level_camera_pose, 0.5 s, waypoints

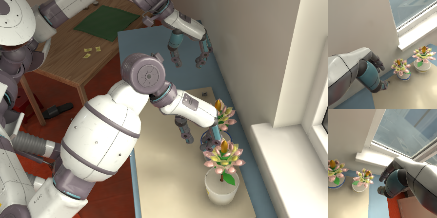R 32 739 595, -1 100 0, 96 0 -28, 19, tips 21 39 153, 30 77 155, 5 78 155. L 25 719 885, -4 100 -7, -100 -4 -3, 40, tips 21 -27 153, 30 -88 155, 6 -88 154. Camera 1100, -5 72 69, 100 7 0
R508685399499600500596500472019t500500500i500500500m500500500 L506680471496600493400496497040t500500500i500500500m500500500

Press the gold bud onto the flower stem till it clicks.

R508685399500600500596500472019t500500499 L506680472496600493400496497040
